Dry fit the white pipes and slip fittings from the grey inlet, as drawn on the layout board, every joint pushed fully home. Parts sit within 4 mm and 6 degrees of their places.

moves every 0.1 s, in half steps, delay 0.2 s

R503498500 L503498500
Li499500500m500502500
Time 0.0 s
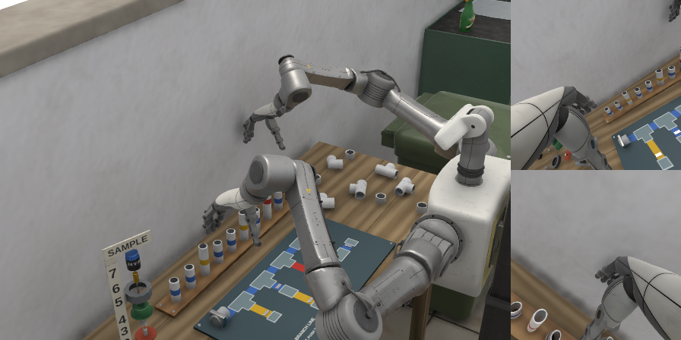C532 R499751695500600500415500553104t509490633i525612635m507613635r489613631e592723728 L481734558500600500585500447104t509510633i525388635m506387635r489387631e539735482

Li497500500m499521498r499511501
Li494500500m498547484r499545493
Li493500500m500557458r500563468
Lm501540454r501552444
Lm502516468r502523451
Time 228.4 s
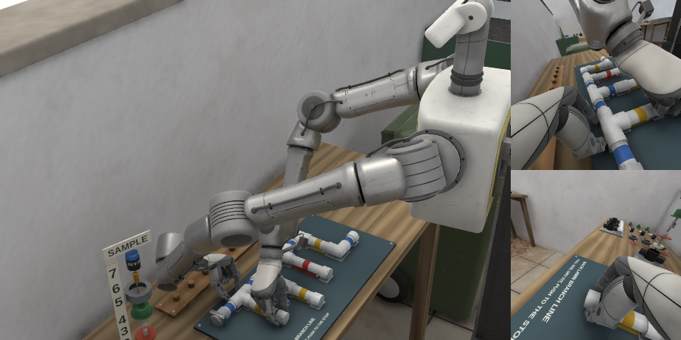C532 R506804560530593480443500418016t515528634i517572636m507548568r489546560e539703649 L474804584533592477443500418016t515472634i516426636m507454580r489457571e484703529

Rt500515496
Rt500515496 L505498504
Rt500515496
Rt500515496 L504496502
Rt500515497
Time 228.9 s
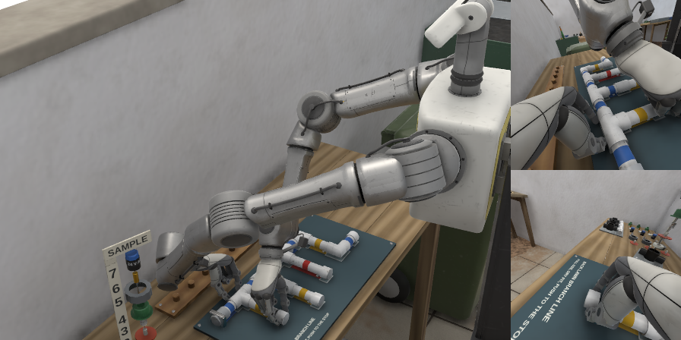C532 R506804560530593480443500418016t515528634i517572636m507548568r489546560e539703649 L475804584533591477443500418016t515472634i516426636m507454580r489457571e484703529

Rt500515497
Rt500515497
R501500504501502502500t500515496 L504498499
R499500508501504502500t500515496
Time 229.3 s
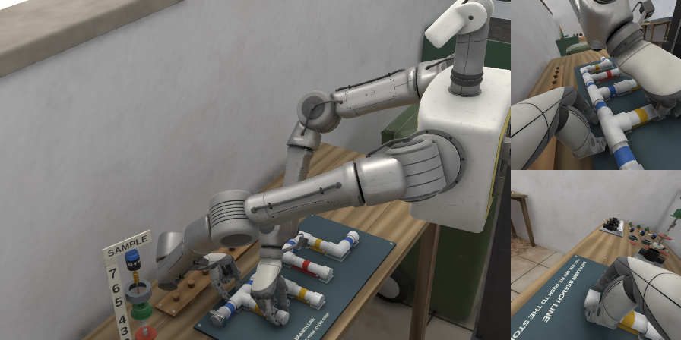C532 R506804560530593480443500418016t515528634i517572636m507548568r489546560e539703649 L474804584533592477443500418016t515472634i516426636m507454580r489457571e484703529

R494500512500504500500t500515496 L506498501
R491500511t500515496
R491500511t500515496
R491500511t500515496
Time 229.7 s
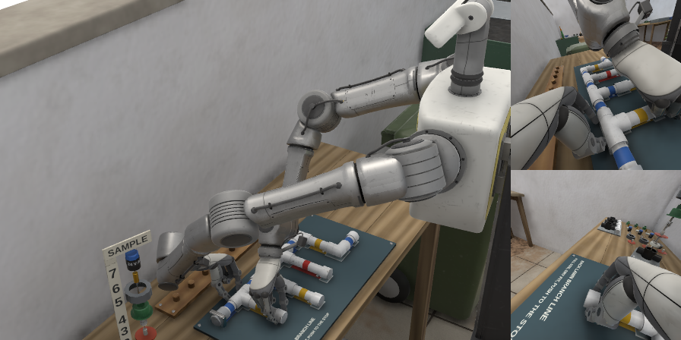C532 R505804561529593479441500419016t515528634i517572636m507548568r489546560e539703650 L475804584533591477443500418016t515472634i516426636m507454580r489457571e483703529

R491500511t500515497
R491500511t500515497
R491500511t500515497
R491500511t500515496
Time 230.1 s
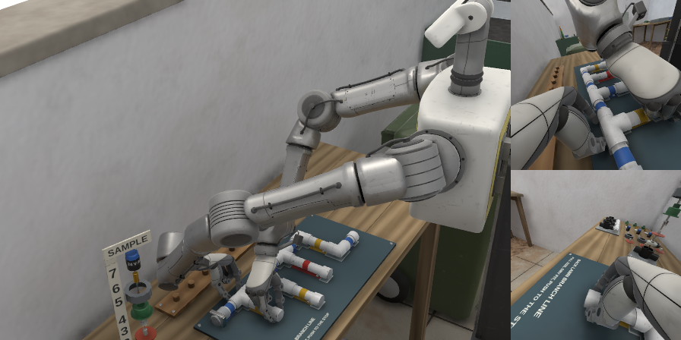C532 R503804563529593479441500419016t515528634i517572636m507548568r489546560e539702650 L475804584533592477443500418016t515472634i516426636m507454580r489457571e483703529

R494500509t500515496
Rt500515496
Rt500515496 L501498502
Rt500515496 L498498504
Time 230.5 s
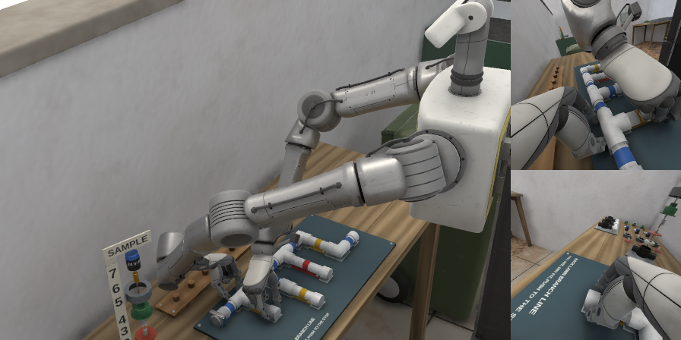C532 R501804565530593479441500419016t515528634i517572636m507548568r489546560e539702650 L475804584533592477443500418016t515472634i516426636m507454580r489457571e483703529

Rt500515496 L498498504
Rt500515497
Rt500515497
Rt500515497
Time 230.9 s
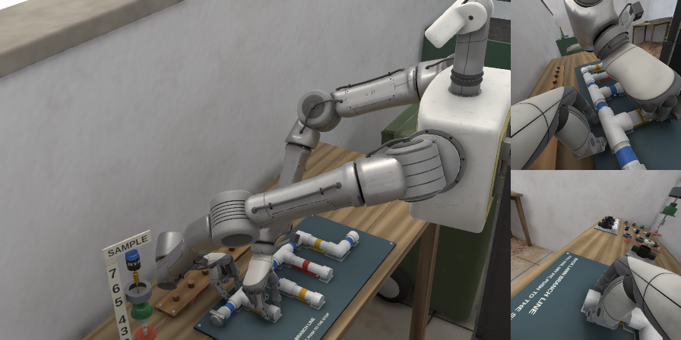C532 R501804565529593479441500419016t515528634i517572636m507548568r489546560e539702650 L474804585533592477443500418016t515472634i516426636m507454580r489457571e484704530

Rt500515496
Rt500515496
Rt500512497i501487496 L503494500t500501501i500499500
R504500502502500503500t500505499i500495499 L498482504t499505500i500495500
R503500500504500505500t500499500i500501500 L493464507t499508500i500492500
L490450510t499510500i500490500
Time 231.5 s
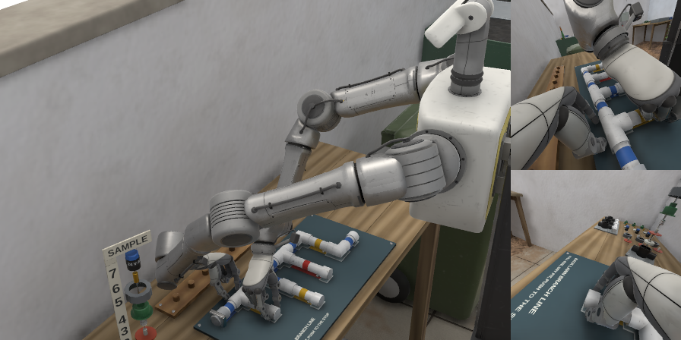C532 R501804565529593479441500419017t515527634i517572636m507548568r489546560e539702650 L474804585533592477443500418018t515473634i516426636m507454580r489457571e484703529

Rt500499500 L489444508501500502500t499508500i500492500
R504498502t500499500i500501500 L494460505
Rt499497500i500502500
Rt499494500i500507500m500499503r500499503
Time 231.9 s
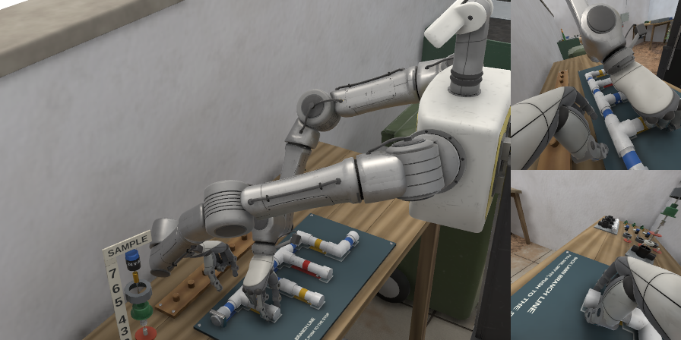C532 R501805565528594481441501419019t514526634i517574636m507548568r489546560e539702650 L471794587532592478443500418033t513484634i516415636m507454580r489457571e481696528

R503496500t499492500i500509500m500499506r500498506
R503480500t499491500i500510500m500500506r500497507
R504460502t499495500m499500507r500498507
R507446510m499500506r500499505
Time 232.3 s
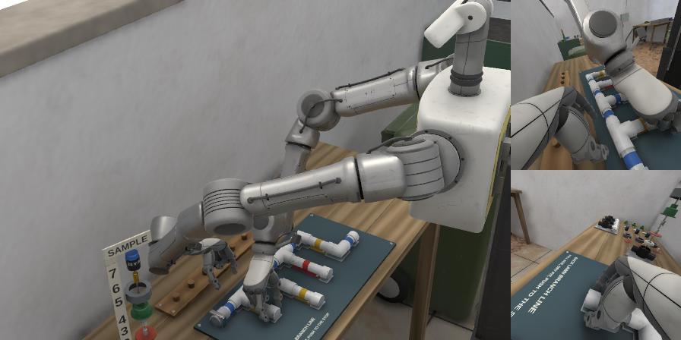C532 R501804565528594481441501419030t513519634i517582636m507547572r489545564e539702650 L471793587533592478443500418035t513485634i516414636m507454580r489457571e481695528

R512444523501502502500 L504494499500498503500
R525456551502502503500m500500502r500500502 L507472490504494509500
R539472578504502505500 L512446476511492519500e481424430
R546480595505502506500m500500501 L518432467515488524500
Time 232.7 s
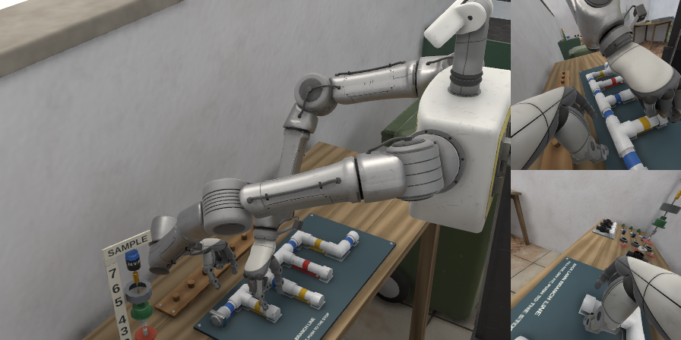C532 R503793571526595481440500420036t513515634i517587636m506547579r489543571e539690659 L471791586531593479445500417035t513485634i516414636m507454580r489457571e480691525

R548482601505502506500 L523430464517486527500
R547484602505504506500 L523434464517488527500
R545486600505504506500 L521438465515488524500
R547486602505504504500 L518448470512490521500
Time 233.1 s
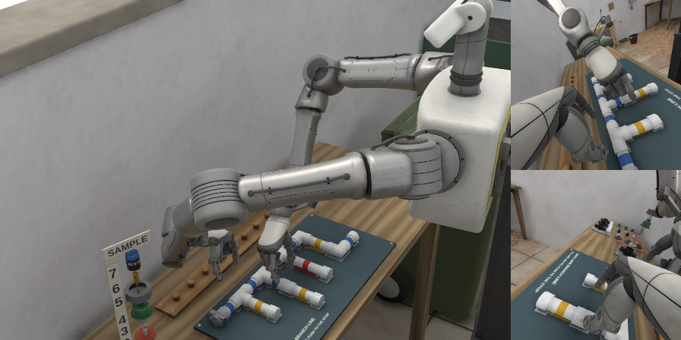C532 R512789592520597484438500421036t513515634i517587636m506547580r489543571e548685679 L474777579512599493453499412035t513485634i516414636m507453580r489457571e479672502

R547486602505502504500 L514458478509492516500
R547486602506502505500 L509476489504496509500
R547486602506504505500 L505492496502498503500
R547486602506504505500
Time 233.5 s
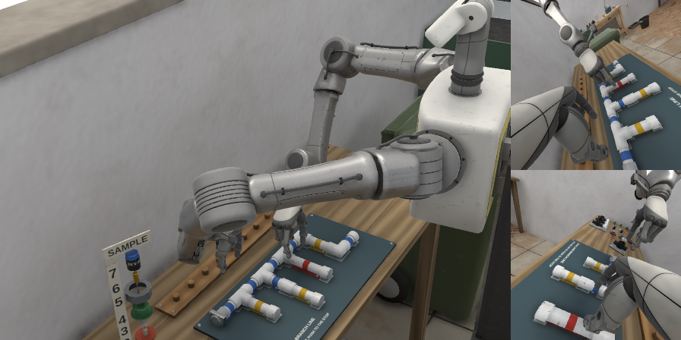C532 R522786614515598488436500423036t513515634i517587636m506547580r489543571e563680697 L476769574500600500458500409035t513485634i516414636m507453580r489457571e483664489

R547486602506502505500 L503498500
R548486601506502505500
R548486601506504505500
R547484599504504505500
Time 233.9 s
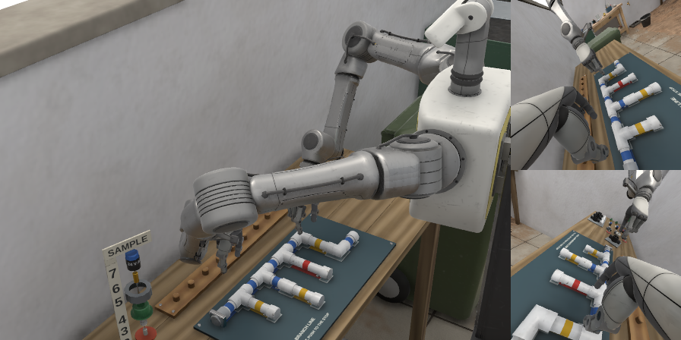C532 R531783636510599492434500425036t513515634i517587636m506547580r489543571e582674710 L476769574500600500458500409035t513485634i516414636m507454580r489457571e483664489

R545484600505504504500
R545486600506504505500
R544486599506504505500
R544486594506502505500e588492516
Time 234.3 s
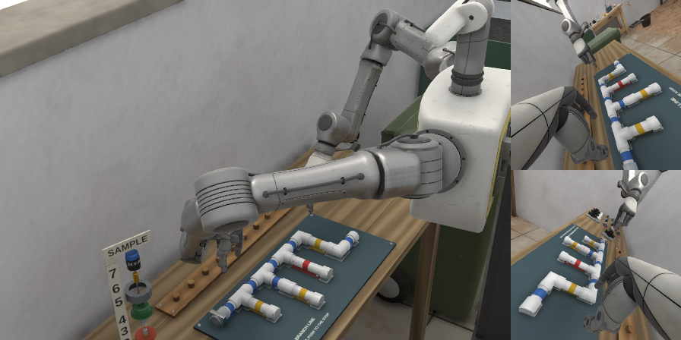C532 R540780658505600495432500427036t513515634i517587636m506547580r489543571e603670718 L476769575500600500458500409035t513485634i516414636m507454580r489457571e483665489

R540486590506502505500e583490512
R536490577505504504500
R528490559
R517494534503502500500
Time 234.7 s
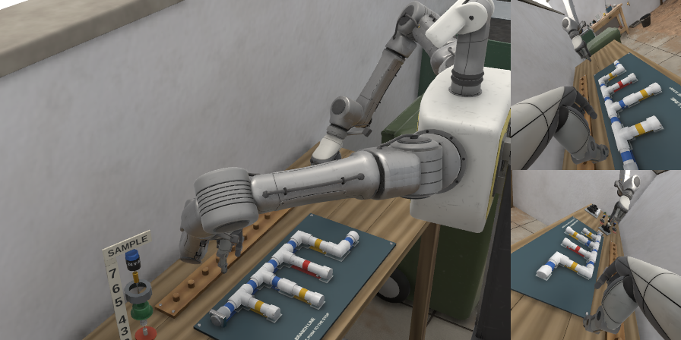C532 R548777676501600499430500428036t513515634i517587636m506547580r489543571e618668720 L476769575500600500458500409035t513485634i516414636m507454580r489457571e483665489

hold
hold
hold
hold
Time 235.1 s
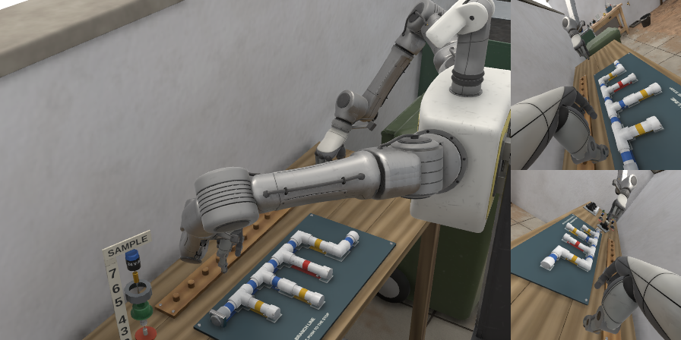C532 R551776683500600500429500429036t513515634i517587636m506547580r489543571e626666721 L476769575500600500458500409035t513485634i516414636m507453580r489457571e483665489

hold
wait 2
L500500497
L499502496
hold
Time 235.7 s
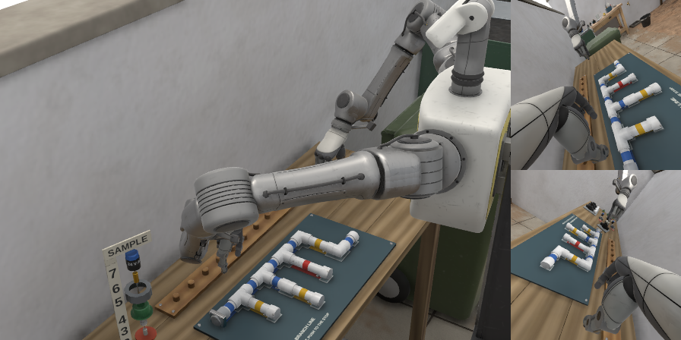C532 R551776682500600500429500429036t513515634i517587636m506547580r489543571e625666721 L476769575500600500458500409035t513485634i516414636m507454580r489457571e483665489

hold
R502498499
hold
hold
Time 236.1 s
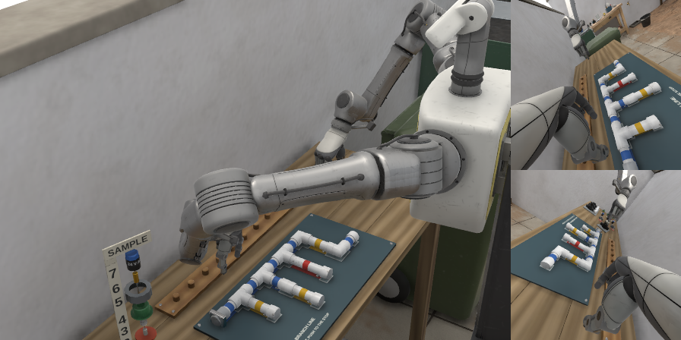C532 R551776682500600500429500429036t513515634i517587636m506547580r489543571e625666721 L476769574500600500458500409035t513485634i516414636m507454580r489457571e483665489

hold
hold
hold
hold
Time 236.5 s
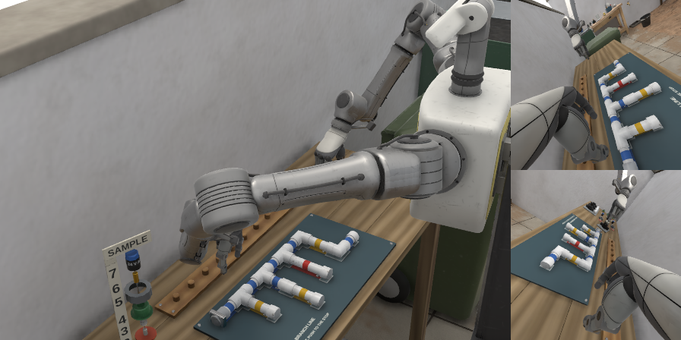C532 R551776683500600500429500429036t513515634i517587636m506547580r489543571e625666721 L476769574500600500458500409035t513485634i516414636m507454580r489457571e483665489

hold
hold
hold
hold
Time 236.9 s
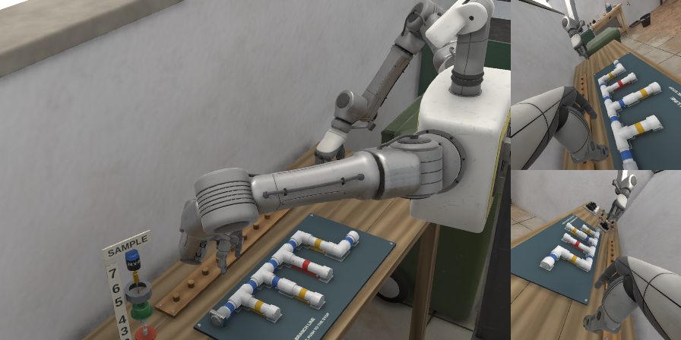C532 R551776683500600500429500429036t513515634i517587636m506547580r489543571e625666721 L476769574500600500458500409035t513485634i516414636m507453580r489457571e483665489

done
